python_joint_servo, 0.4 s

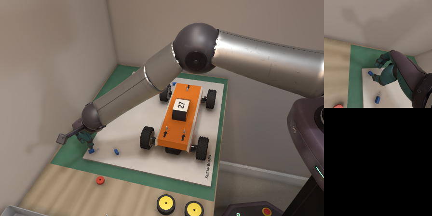R joints 16 81 2 50 126 -28 -101, 735 -239 69, 0 0 -100, 63 -78 0, 26, tips 15 26 124, 24 67 126, 6 67 125, -10 40 66, -22 39 60. Torso joints 855. Base. Camera 497 334 759, -4 -72 -69, -100 8 -2
arm.servo_j([0.276, 1.412, 0.029, 0.870, 2.205, -0.485, -1.768])
arm.gripper.move(0.026)
arm.move_thumb(0.015, 0.026, 0.124)
arm.move_index(0.024, 0.067, 0.126)
arm.move_middle(0.006, 0.067, 0.125)
arm.move_ring(-0.010, 0.040, 0.066)
arm.move_little(-0.022, 0.039, 0.060)
torso.move(0.855)
base.move(0.000, 0.000, 0.000)

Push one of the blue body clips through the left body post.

arm.servo_j([0.284, 1.465, 0.024, 0.846, 2.177, -0.436, -1.769])
arm.move_little(-0.021, 0.039, 0.060)
